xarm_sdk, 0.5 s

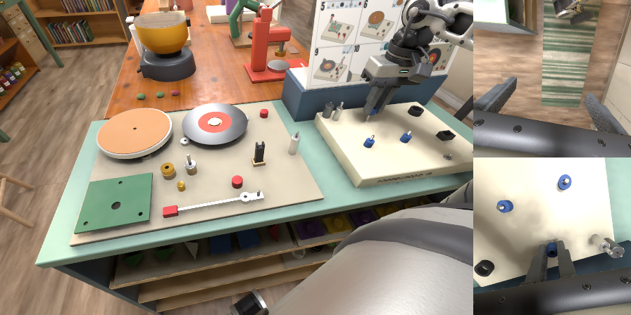R 308 -568 82, 0 0 -100, 48 88 0, 17. L 290 350 209, -1 0 -100, -87 50 0, 110. Base. Head -32 48. Camera 107 -42 396, 57 -36 -74, -53 -85 0
right.set_servo_cartesian([308.0, -567.5, 81.8, -179.9, 0.0, 151.5])
right.set_gripper_position(129)
left.set_servo_cartesian([289.6, 350.0, 208.9, 179.8, -0.3, -120.0])
left.set_gripper_position(850)
base.move(0.0, 0.0, 0.0)
head.move(-32.0, 47.9)

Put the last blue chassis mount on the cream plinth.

right.set_servo_cartesian([308.1, -567.5, 58.5, -180.0, 0.0, 151.5])
right.set_gripper_position(0)
left.set_servo_cartesian([289.7, 350.0, 209.1, 179.8, -0.3, -120.0])
head.move(-31.8, 47.9)
